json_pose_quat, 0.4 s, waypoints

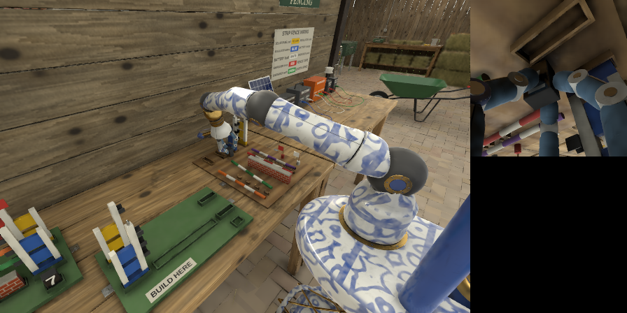R 679 -81 897, -4 -34 -94, 38 -88 30, 20, tips 0 -19 147, 11 7 147, -19 12 147. Base. Camera 37 543 1407, 59 -61 -53, -72 -69 0
{"arm": {"position": [0.679, -0.081, 0.897], "rotation": [0.164, 0.967, 0.189, -0.053], "gripper": 0.020, "thumb": [0.000, -0.019, 0.147], "index": [0.011, 0.007, 0.147], "middle": [-0.019, 0.012, 0.147]}, "base": [0.000, 0.000, 0.000]}

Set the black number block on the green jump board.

{"arm": {"rotation": [0.164, 0.967, 0.189, -0.052], "gripper": 0.013, "thumb": [0.000, -0.017, 0.146], "index": [0.004, 0.002, 0.145], "middle": [-0.017, 0.010, 0.146]}}
